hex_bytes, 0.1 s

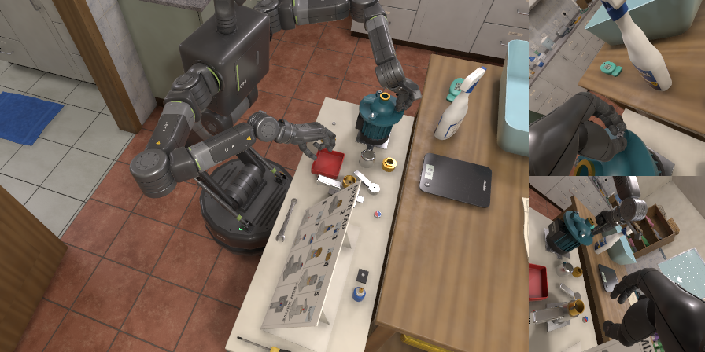R 129 913 716, 43 88 -18, 83 -31 46, 35, tips 15 22 124, 23 72 126, 6 72 125, -10 40 66, -21 39 59. L 441 1002 975, 0 100 0, -82 0 -57, 7, tips 14 -34 125, 23 -56 125, 6 -57 125, -10 -41 59, -22 -40 53. Base. Camera 1976, -3 82 57, 100 4 0

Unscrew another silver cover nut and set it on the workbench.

800800800800800800A0C8008008008008008008008008008008008008008008008027F88047F481252AFFF800800800800800800800800800800800800800800800800800800
